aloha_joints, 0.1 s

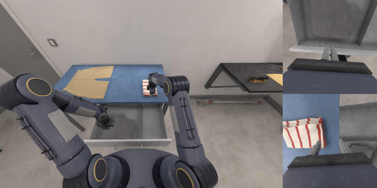R joints -20 65 -19 61 -6 50 103, 652 -100 290, 17 -1 -99, -99 -1 -17, 62. L joints 12 33 2 129 -58 25 44, 338 244 245, 0 0 -100, 0 -100 0, 6. Torso joints 593. Base. Camera 52 0 960, 66 -1 -75, -1 -100 0
[0.213, 0.581, 0.036, 2.250, -1.008, 0.434, 0.765, 0.06, -0.341, 1.133, -0.338, 1.057, -0.097, 0.876, 1.803, 0.56, 0.593, 0.000, 0.000, 0.000]

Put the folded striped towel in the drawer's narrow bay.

[0.277, 0.521, 0.122, 2.204, -0.886, 0.531, 0.623, 0.07, -0.306, 1.203, -0.329, 0.950, -0.088, 0.898, 1.787, 0.56, 0.593, 0.000, 0.000, 0.000]
